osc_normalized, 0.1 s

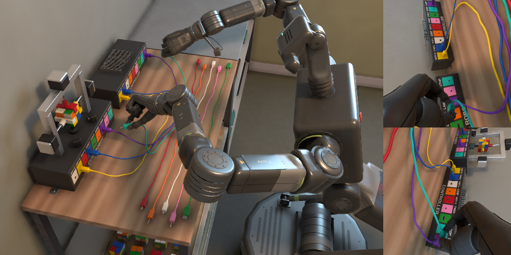R 665 -295 80, 67 -35 -65, 47 88 1, 1, tips 15 36 124, 16 59 125, 7 45 63, -10 42 57, -22 42 51. L 666 113 81, 63 43 -64, -56 83 0, 1, tips 15 -35 124, 17 -58 125, 7 -45 63, -10 -42 56, -22 -41 51. Base. Camera 275 922 930, 16 -69 -70, -97 -23 0

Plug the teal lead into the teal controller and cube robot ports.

[0.059, 0.010, -0.030, 0.004, 0.014, 0.101, 1.00, 0.000, 0.000, 0.000, 0.000, 0.000, 0.000, 0.000, 0.000, 0.000, 0.000, 0.000, 0.000, 0.000, 0.000, 0.000, 0.057, -0.091, -0.033, -0.012, -0.004, -0.126, 1.00, 0.000, 0.000, 0.000, 0.000, 0.000, 0.000, 0.000, 0.000, 0.000, 0.000, 0.000, 0.000, 0.000, 0.000, 0.000, 0.000, 0.000, 0.000]
